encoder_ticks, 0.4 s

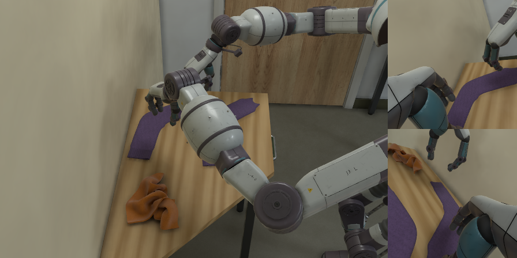R joints 55 54 -29 108 59 -64 4, 717 -300 869, 3 2 -100, 87 48 3, 54, tips 22 21 153, 30 96 155, 6 95 155. L joints 90 23 -62 89 57 -68 12, 812 -79 943, 1 -1 -100, -69 72 -2, 55, tips 22 -20 153, 30 -96 155, 6 -95 154. Torso joints 448. Base. Camera 655 1050 2010, 4 -71 -71, -100 -6 0
2672,2660,1714,3279,2715,1316,2096,54,22,21,153,30,96,155,6,95,155,3070,2305,1341,3063,2697,1278,2181,55,22,-20,153,30,-96,155,6,-95,154,448,0,0,2048

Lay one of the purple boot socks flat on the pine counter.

2676,2647,1705,3258,2714,1324,2076,47,22,27,153,30,90,154,6,92,154,3067,2261,1352,2867,2878,1337,1806,50,22,-23,153,30,-92,154,6,-94,154,448,0,0,2048
